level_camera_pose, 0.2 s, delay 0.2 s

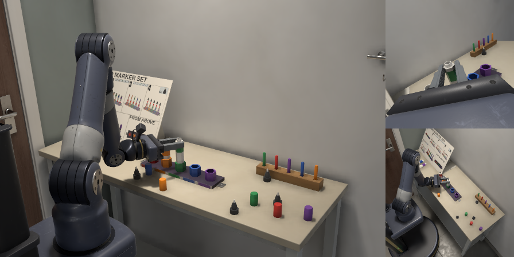R -67 579 1348, 92 4 40, 40 1 -92, 27. Base. Camera 693, -1 37 93, 100 3 0
R483645587592504540540501408027 B500500500

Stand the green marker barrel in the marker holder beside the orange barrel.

R483652587592505540540500408001
